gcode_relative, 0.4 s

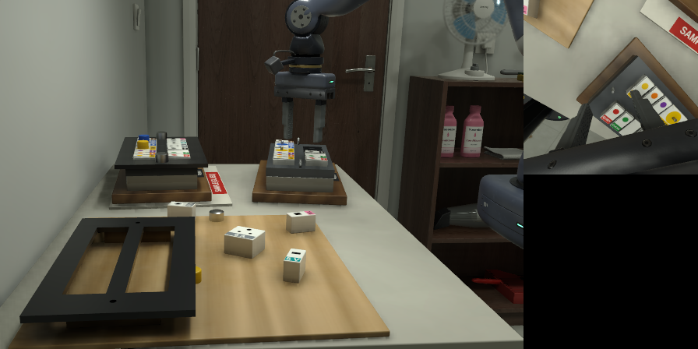R 469 -223 139, 0 0 -100, 79 -61 0, 56. Base. Camera 664 823 308, -11 -97 -23, -99 10 2

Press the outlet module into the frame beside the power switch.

G91 G1 X42.7 Y92.9 Z-4.8 A-0.3 B-0.2 C-26.6 S55.7
